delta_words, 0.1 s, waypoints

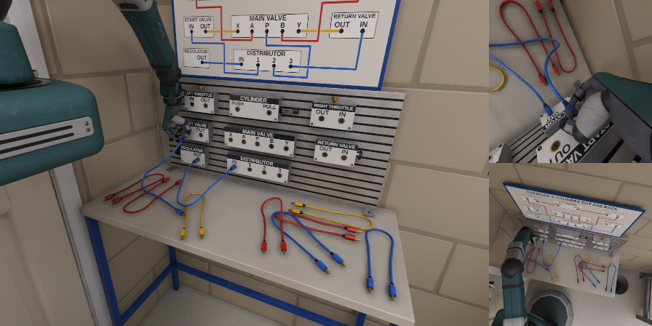R -208 306 923, 61 79 9, -78 58 21, 0, tips 19 36 105, 19 57 107, 6 45 62. Camera 466, 1 39 92, 100 -2 0

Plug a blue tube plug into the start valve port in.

R right 4 away 8 tipaway 0 close 1t502516491i503483488m500500500
